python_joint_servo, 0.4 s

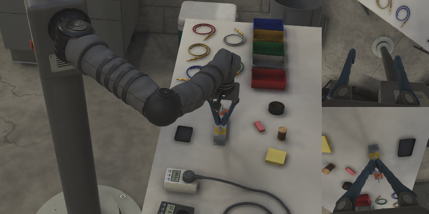R joints 78 67 -90 109 111 -91 5, 480 -347 76, 4 9 -100, -90 44 0, 2. L joints 121 56 -90 131 -101 121 -149, 340 213 346, 0 0 -100, -8 -100 0, 124. Camera -94 -1564 1250, 22 74 -64, 95 -30 -1
right.servo_j([1.355, 1.174, -1.565, 1.903, 1.934, -1.584, 0.086])
right.gripper.move(0.002)
left.servo_j([2.115, 0.971, -1.578, 2.278, -1.764, 2.104, -2.604])
left.gripper.move(0.124)

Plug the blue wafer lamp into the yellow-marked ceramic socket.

right.servo_j([1.336, 1.168, -1.567, 1.895, 1.913, -1.562, 0.076])
right.gripper.move(0.000)
left.servo_j([2.114, 0.970, -1.578, 2.277, -1.764, 2.104, -2.604])
